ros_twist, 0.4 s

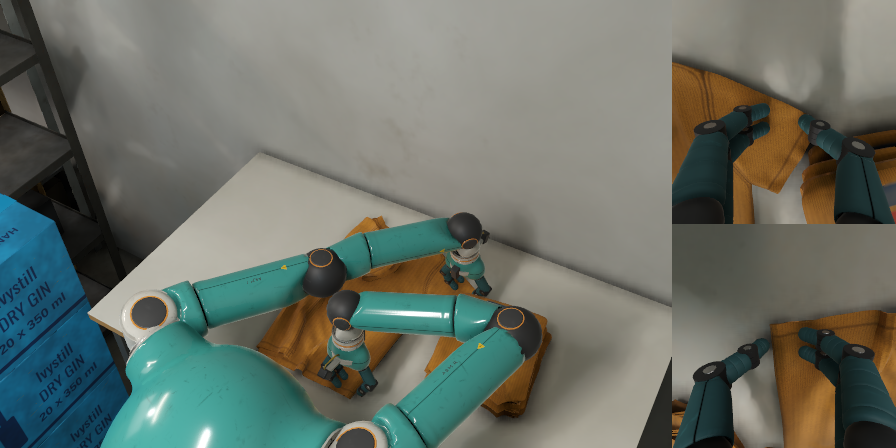R 323 -30 18, 0 0 -100, -1 100 0, 32, tips 0 -25 145, 12 24 146, -12 24 146. L 677 -91 20, 24 3 -97, -9 -99 -6, 31, tips 0 25 145, 12 -24 146, -12 -24 146. Camera -362 -589 1327, 55 46 -70, 60 -80 -5

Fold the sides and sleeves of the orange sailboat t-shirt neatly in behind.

right_twist: {linear: {x: 0.000, y: -0.001, z: -0.003}, angular: {x: 0.00, y: 0.00, z: 0.00}}
right_gripper: {position: 0.032}
right_thumb: {thumb_x: 0.000, thumb_y: 0.000, thumb_z: 0.000}
right_index: {index_x: 0.000, index_y: 0.001, index_z: 0.003}
right_middle: {middle_x: 0.000, middle_y: 0.000, middle_z: 0.000}
left_twist: {linear: {x: -0.002, y: 0.000, z: -0.004}, angular: {x: 0.00, y: 0.00, z: 0.00}}
left_gripper: {position: 0.031}
left_thumb: {thumb_x: 0.000, thumb_y: 0.000, thumb_z: 0.000}
left_index: {index_x: 0.000, index_y: 0.000, index_z: 0.000}
left_middle: {middle_x: 0.000, middle_y: 0.000, middle_z: 0.000}
